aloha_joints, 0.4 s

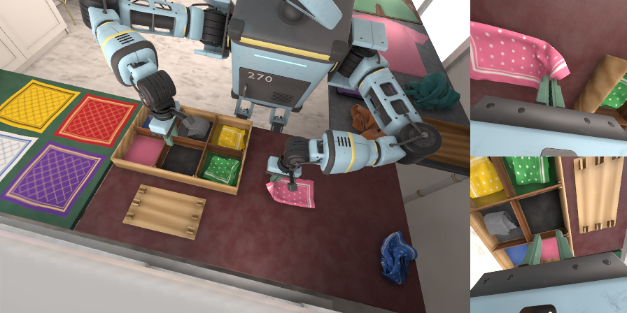R joints 144 60 -122 121 101 -78 -33, 418 -289 202, 1 1 -100, 100 -1 1, 29. L joints 108 32 -104 114 80 -72 -92, 409 92 65, 0 -9 -100, 6 -99 9, 3. Torso joints 443. Base. Camera 785 -43 793, -51 -4 -86, -22 97 9
[1.883, 0.556, -1.815, 1.995, 1.394, -1.252, -1.614, 0.03, 2.511, 1.039, -2.129, 2.112, 1.768, -1.359, -0.583, 0.26, 0.443, 0.000, 0.000, 0.000]

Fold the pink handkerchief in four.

[1.882, 0.581, -1.810, 2.010, 1.394, -1.238, -1.626, 0.03, 2.511, 1.038, -2.129, 2.112, 1.768, -1.359, -0.581, 0.26, 0.443, 0.000, 0.000, 0.000]
